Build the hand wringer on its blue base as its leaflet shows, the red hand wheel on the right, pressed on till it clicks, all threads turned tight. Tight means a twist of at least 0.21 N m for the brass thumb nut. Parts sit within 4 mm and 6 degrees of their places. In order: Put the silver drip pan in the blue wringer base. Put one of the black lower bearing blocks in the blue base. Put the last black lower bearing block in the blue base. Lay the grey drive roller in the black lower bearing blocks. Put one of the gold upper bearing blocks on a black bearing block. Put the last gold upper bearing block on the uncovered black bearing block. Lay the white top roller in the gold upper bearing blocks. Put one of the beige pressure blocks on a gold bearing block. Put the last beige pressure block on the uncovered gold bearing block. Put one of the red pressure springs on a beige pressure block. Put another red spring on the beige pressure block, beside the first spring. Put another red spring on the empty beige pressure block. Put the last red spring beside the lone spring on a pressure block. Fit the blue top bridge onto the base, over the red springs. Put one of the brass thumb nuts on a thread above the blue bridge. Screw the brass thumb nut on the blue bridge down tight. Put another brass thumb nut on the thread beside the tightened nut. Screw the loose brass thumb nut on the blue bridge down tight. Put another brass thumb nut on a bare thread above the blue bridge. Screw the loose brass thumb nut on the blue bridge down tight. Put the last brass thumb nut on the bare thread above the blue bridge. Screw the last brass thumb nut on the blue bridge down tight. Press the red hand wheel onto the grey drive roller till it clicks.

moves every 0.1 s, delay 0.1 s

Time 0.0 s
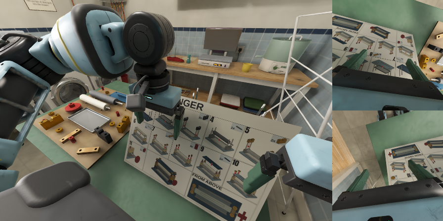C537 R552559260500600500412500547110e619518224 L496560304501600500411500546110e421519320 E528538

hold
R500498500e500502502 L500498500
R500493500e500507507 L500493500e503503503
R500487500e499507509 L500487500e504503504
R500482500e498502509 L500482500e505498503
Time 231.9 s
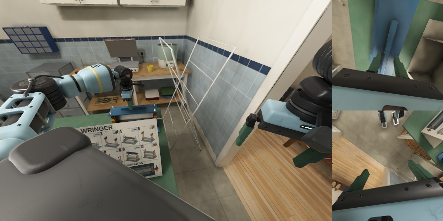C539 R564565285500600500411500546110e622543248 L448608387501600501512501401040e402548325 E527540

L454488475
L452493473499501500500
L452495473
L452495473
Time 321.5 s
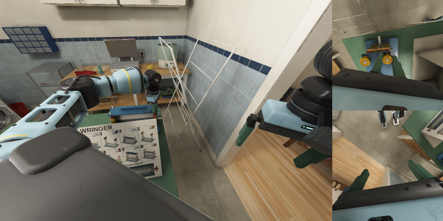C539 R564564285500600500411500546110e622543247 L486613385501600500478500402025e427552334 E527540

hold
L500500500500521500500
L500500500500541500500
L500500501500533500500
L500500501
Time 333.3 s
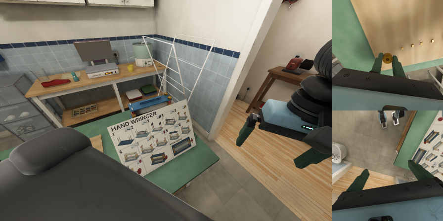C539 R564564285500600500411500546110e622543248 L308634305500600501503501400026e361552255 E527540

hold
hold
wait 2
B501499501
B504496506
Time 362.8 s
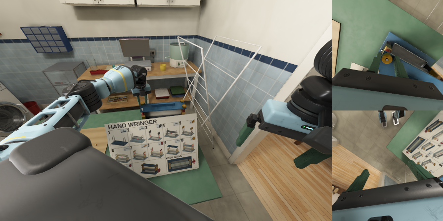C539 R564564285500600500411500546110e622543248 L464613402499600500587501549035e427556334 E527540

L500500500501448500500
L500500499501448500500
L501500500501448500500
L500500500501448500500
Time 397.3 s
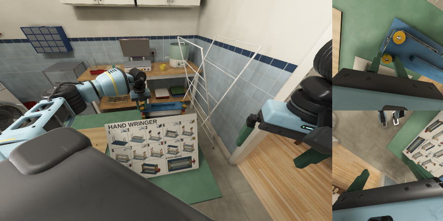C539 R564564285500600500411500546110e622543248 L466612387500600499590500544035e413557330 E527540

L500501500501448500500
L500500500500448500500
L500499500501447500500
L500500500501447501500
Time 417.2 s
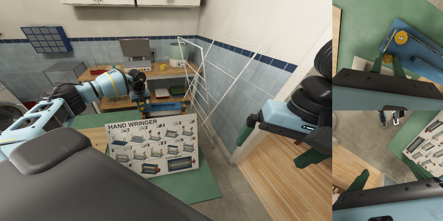C539 R564564285500600500411500546110e622543248 L466613386501600499596500529027e413558330 E527540

L501500502500553499500
L501500502500553499500
L502500502499553499500
L502500501499553499500
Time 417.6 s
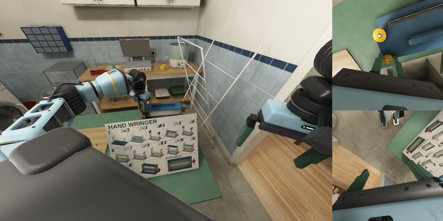C539 R564564285500600500411500546110e622543248 L465613387500600499588500453027e413557330 E527540

L502500501499553499500
L502500501499554498500e500496500
L502500501499553498500
L502500501499553499500
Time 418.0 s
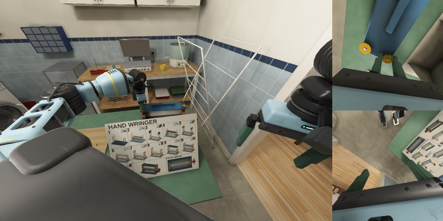C539 R564564285500600500411500546110e622543248 L465613387500600499529499404026e413557330 E527540

L502500501499553499500
L502500501499553499500
L502500501499553499500
L502500501499552500500
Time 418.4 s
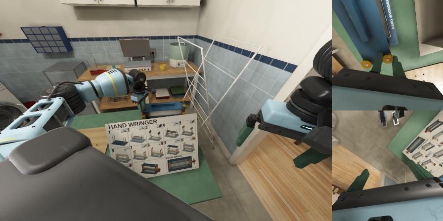C539 R564564285500600500411500546110e622544248 L466613387500600500445500417026e413556330 E527540

L500500500500491500500
hold
hold
L500500501
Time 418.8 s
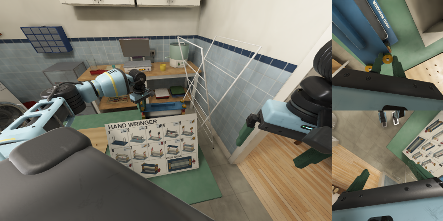C539 R564564285500600500411500546110e622543248 L465613387500600499441500419026e413557330 E527540

hold
L500500501501504500500
L500500501500523500500
L500500501500540499500
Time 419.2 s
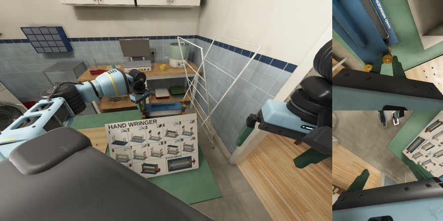C539 R564564285500600500411500546110e622543248 L465613387500600500442500419026e413557330 E527540

L500500500500531499500
L500500500500512500500
hold
hold
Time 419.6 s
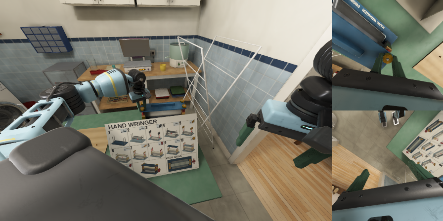C539 R564564285500600500411500546110e622543248 L465613387501600500415501447025e412557329 E527540

L500500500500511500500
L500500500500521500500
L500500500499517500500
hold
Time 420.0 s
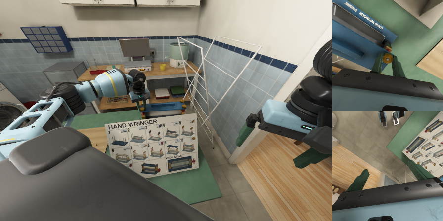C539 R564564285500600500411500546110e622543248 L465613387501600500409501460025e412557329 E527540

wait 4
L500500499
hold
hold
L500500499500512500500
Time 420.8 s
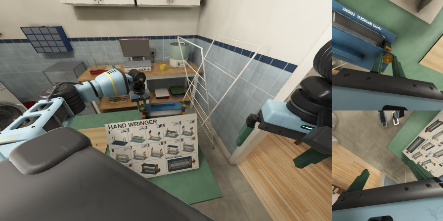C539 R564564285500600500411500546110e622543247 L465613387501600500406501465025e413557329 E527540

L500500499500521500500
L500500499500517500500
hold
hold
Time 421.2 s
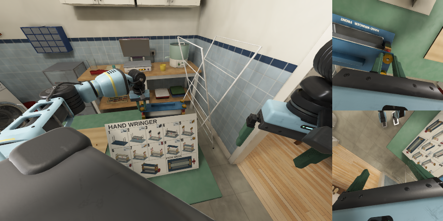C539 R564564285500600500411500546110e622543248 L465613387501600500401501483026e412557329 E527540

L499500500500502500514
hold
L500500500
hold
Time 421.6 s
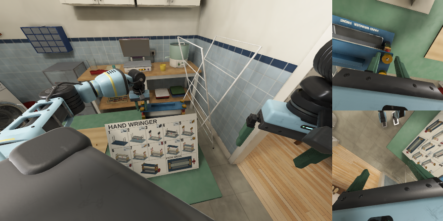C539 R564564285500600500411500546110e622543248 L465613387501600500401501484040e412557329 E527540

hold
hold
L496491498
L489482494500501500503
L475482487500498500500
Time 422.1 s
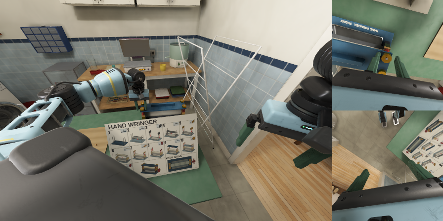C539 R564564285500600500411500546110e622543247 L464611386501600500401501485040e412556329 E527540

L462489480499493500500
L454497476499490500500
L452503476500488500500
L452508475500486500500
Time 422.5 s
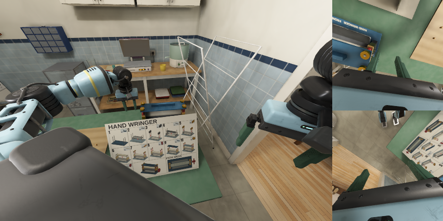C539 R564564285500600500411500546110e622544248 L448607378501600500403501475043e398554322 E527540

L453510475499486500500
L453511474499487500500
L453511474500487500500
L453511474500488501500
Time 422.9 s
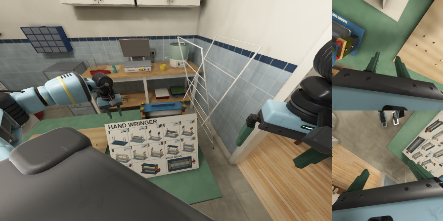C539 R564564285500600500411500546110e622544248 L427611367501600500410501456043e381552307 E527540

L454510474499489500500
L454510473499489500500
L453510472500490500500e480489461
L454510472500490500500e483492462
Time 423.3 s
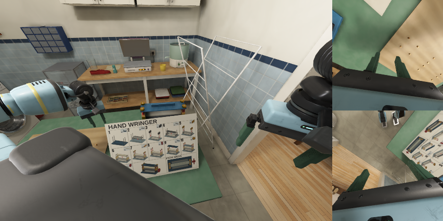C539 R564564285500600500411500546110e622543248 L407616356500600500419500441043e370547291 E527540

L454510473500490500500
L454510472500491500500
L454511471499491500500
L455509472499491500500
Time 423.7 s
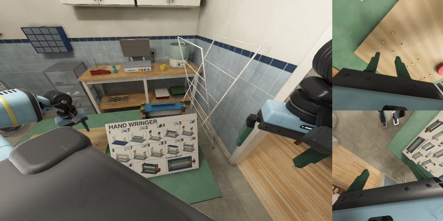C539 R564564285500600500411500546110e622544248 L387621344500600500428500431043e364544276 E527540

L455509471500492501500e495493469
L455509471500492500500e496496470
L455509471500492500500e498496473
L455509471500492500500e499496476
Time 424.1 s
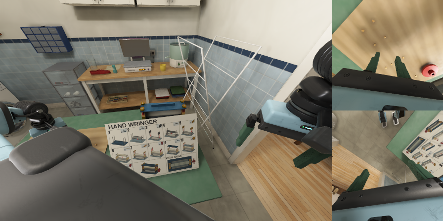C539 R564564285500600500411500546110e622544248 L368624332501600500437500422043e362540262 E527540

L455510471500492500500e499498479
L454509472500493500500e499500481
L455509471500493501500e499503484
L455510471500492501500
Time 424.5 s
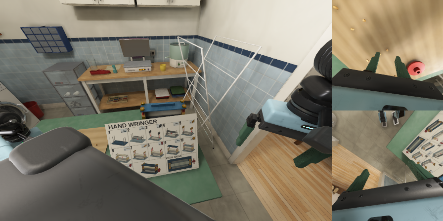C539 R564564285500600500411500546110e622543248 L348629320500600500446500416043e361539253 E527540

L455510470500492500500
L456510471500492500500
L456511471499492500500e500512495
L458511473499492500500e499515498
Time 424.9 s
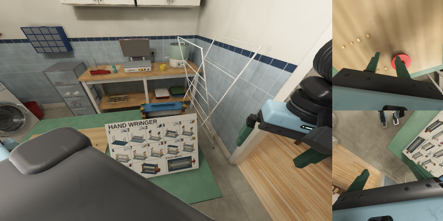C539 R564564285500600500411500546110e622544248 L328633307500600500457500410043e361541248 E527540

L463512476500493501500e499515501
L473511483500494501500e499513502
L483509490500496501500
L492505496500498501500
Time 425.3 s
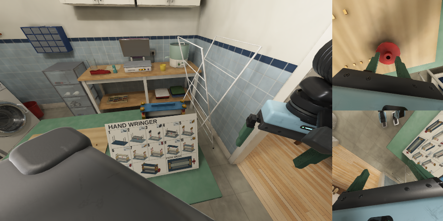C539 R564564285500600500411500546110e622544248 L315638299501600500466500406043e361548247 E527540

hold
hold
hold
hold
L500506502501500500500
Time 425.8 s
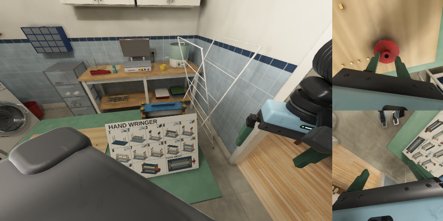C539 R564564285500600500411500546110e622544248 L313639298500600500467499405043e361549248 E527540

L501512503502500499500
L501514503
L500512501501500500500
L500507500
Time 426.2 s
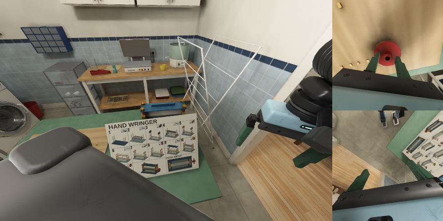C539 R564564285500600500411500546110e622544248 L313643299501600501467501405043e361552249 E527540

hold
hold
L500500500500500500473
hold
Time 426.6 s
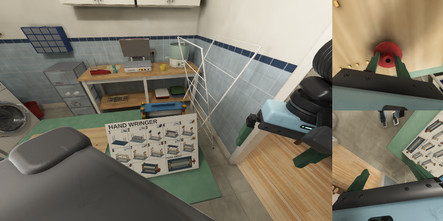C539 R564564285500600500411500546110e622544248 L313645299500600502467502405043e361553249 E527540

hold
hold
L500499500
L500493500
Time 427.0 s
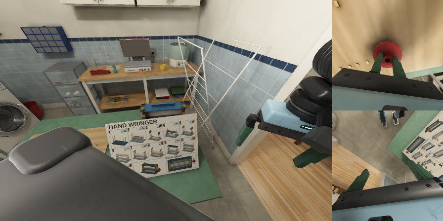C539 R564564285500600500411500546110e622544248 L313645299500600502467502405027e361553249 E527540

L499486500
L499479500
L500477500
L500481500
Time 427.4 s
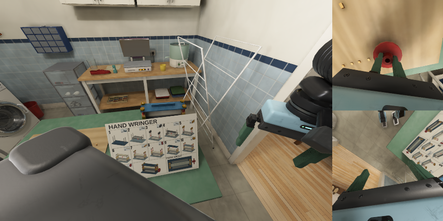C539 R564564285500600500411500546110e622544248 L313639299500600502467502406027e361550248 E527540

L500487500
L500493500
hold
hold
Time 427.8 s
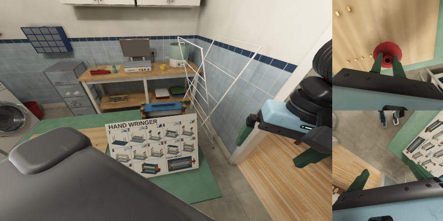C539 R564564285500600500411500546110e622544248 L313633299500600502467502406027e361546246 E527540

hold
R500499499498503501500 L506492501501500502500
R500497498495506502500e501492499 L514484502501500504500
R500494496492509504500e502485496 L529477502501500502500e505478480
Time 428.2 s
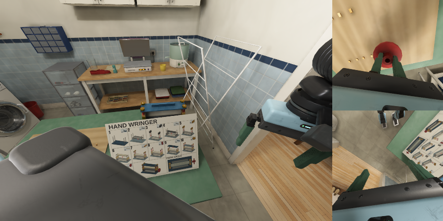C539 R564564285499600498412500548110e623544248 L315631299498600503467502406027e362544245 E527540

R501491494490511505492e503482493 L542475503500500498500e506478480
R501487491489513506500e504478490 L550475503498499495500e506478484
R501485490488513506500e505475486 L553477503497499493500e505480489
R502482488489514507500e506474482 L555478503496500491500e505483492
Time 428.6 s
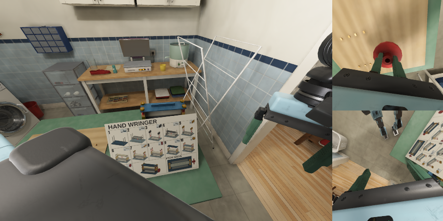C539 R564559282490598484422502562102e623536245 L333621300501600501468501405027e364534237 E527540

R502477486490514508500e506473479 L556478503496500490500e504486494
R503475484490514508500e506475477 L556480503496499490500e504489496
R503473484490514509500e506481478 L556480503496499490500e503491498
R504476487491514509500 L556481504496499490500e502493500
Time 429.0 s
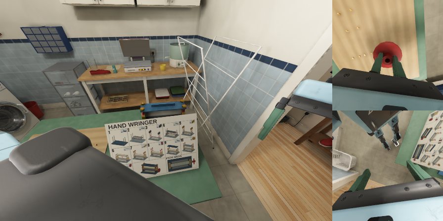C539 R565549275474593473436505576102e626524236 L357612301514599496468500405027e366528234 E527540

R504480491492513509500 L556481504496499490500e501495502
R504487497492513510500 L557482504496500490500
R504494504492514511500 L558482504496500490500
R504503512492514511500 L557484505496499490500
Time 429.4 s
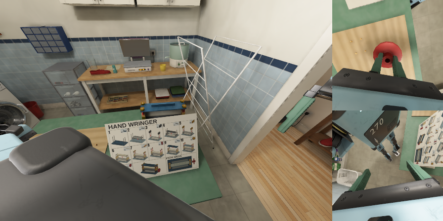C539 R567542273455584469451507587102e629523229 L381604302527596490469499405027e366525235 E527540

R505509518493513511500 L557484506496499490500
R505517526494513511500 L558485506497499491500
R504524532495514511500 L558485506497500491500e495507517
R502529535495514511500 L558486506497500491500e494510522
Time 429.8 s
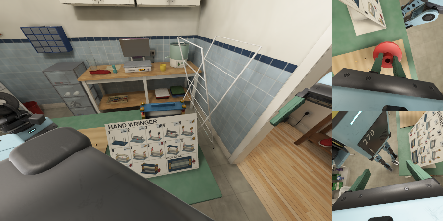C539 R569547282436572472469509594102e631530229 L405597304538591485469498405027e366524240 E527540

R499529535496514511500 L558487506496499491500
R494528533496514512500 L558488506496499491500
R490526530497514512500 L558488507497499492500
R484522527498515512500 L558488507498499492500
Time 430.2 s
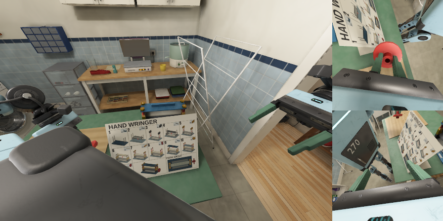C539 R567559296420557482487512598102e631540233 L430592306549585481469496405027e364528251 E527540

R479518524499515512500 L558488506497500492500
R475516520499514512500 L557489506497500492500
R472515517499514512500 L557490507497499492500
R470512514500514512500 L558490507497499492500
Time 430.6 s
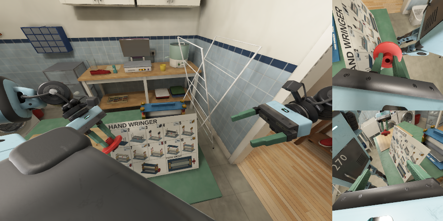C539 R558567306409542499505514599102e631550234 L455587309558578477469495405027e364533269 E527540

R471509511501513511500 L558490507498499492500
R477505508501509508500 L558490507498499493500
R484502504500506505500 L559491507498499494500
R492501502500503503500 L559490507498499494500
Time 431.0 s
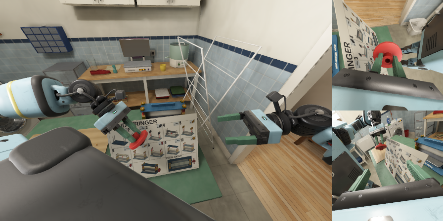C539 R548571311405529514519516597102e631558233 L479583311566571475470494405027e370544291 E527540

L558490506498500494500e540528550
L557490505499500495500e544522546
L557490504499499497500
L557489504500499498500
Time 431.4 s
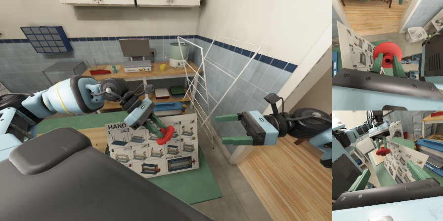C539 R546571311405528515520516597102e631559233 L504578313571565473469494405027e387556313 E527540

L557490504
L554490502501500501500
L548490500502500502500e554495524
L536492500503500503500
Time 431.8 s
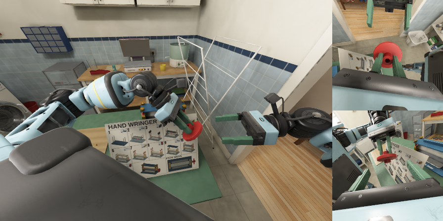C539 R546571311405528515520516597102e631559232 L527574313571565472469493405027e411561328 E527540

L523495500502500503500
L511498500501500502500
L503499500
hold
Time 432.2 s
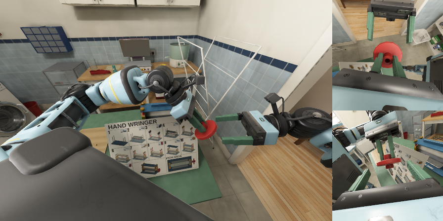C539 R546571311405528515520516597102e631559233 L536572313568568474469494405027e424558333 E527540

hold
hold
R492504502500501501500
R483507504e495503508
R477509505500501501500e493503511
